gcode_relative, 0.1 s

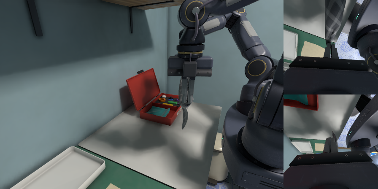R 353 -46 245, -11 44 -89, -97 -25 0, 2. L 287 202 270, 0 0 -100, -96 -28 0, 3. Base. Camera 190 631 451, 47 -81 -36, -87 -49 -4

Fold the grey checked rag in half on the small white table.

T1 G91 G1 X2.0 Y1.6 Z13.7 A0.8 B0.0 C-2.3 S0.0
T2 G91 G1 X13.2 Y-0.8 Z14.7 A-0.2 B-0.2 C-1.6 S5.4
